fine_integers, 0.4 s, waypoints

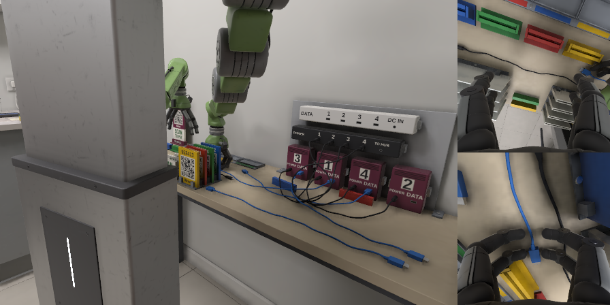R 537 145 0, 1 2 -100, -82 57 0, 23, tips 19 -19 131, 18 20 131, -18 19 131, -18 -19 131. L 560 343 142, 2 1 -100, 1 -100 -1, 126, tips 18 74 147, 18 -74 147, -18 -74 147, -18 74 147. Base. Camera -404 -408 367, 85 45 -26, 47 -88 2
53704,14531,-21,-14436,27720,157,2297,1853,-1935,13075,1842,1962,13052,-1842,1945,13067,-1842,-1947,13061,55982,34275,14216,-31320,-203,-348,12610,1842,7400,14658,1842,-7407,14654,-1842,-7407,14654,-1842,7407,14654,0,0,0

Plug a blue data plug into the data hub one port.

53663,14562,-457,-14430,27710,168,2311,1853,-1936,13076,1842,1988,13044,-1842,2003,13062,-1842,-1963,13053,55965,34257,14240,-31321,-201,-357,12610,1842,7402,14656,1842,-7410,14652,-1842,-7410,14652,-1842,7410,14652,-6,10,1
